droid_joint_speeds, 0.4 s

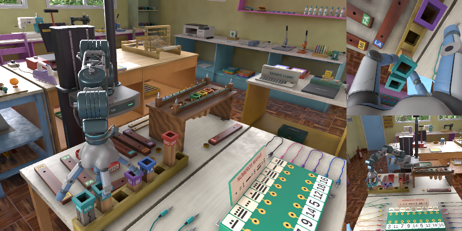R joints 32 3 50 60 0 70 -16, 616 -378 133, 0 0 -100, 95 -32 0, 44, tips 0 -31 157, 114 0 146, 0 32 157, -114 0 146. Torso joints 569. Base. Camera 1121 -672 642, -58 69 -44, 75 66 5

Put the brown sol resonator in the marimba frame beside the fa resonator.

[0.00, 0.00, -0.01, -0.01, 0.00, 0.02, 0.00, 0.82, 0.000, 0.000, 0.000, -0.020, 0.000, 0.012, 0.000, 0.000, 0.000, 0.021, 0.000, 0.012, 0.000, 0.000, 0.000, 0.000]
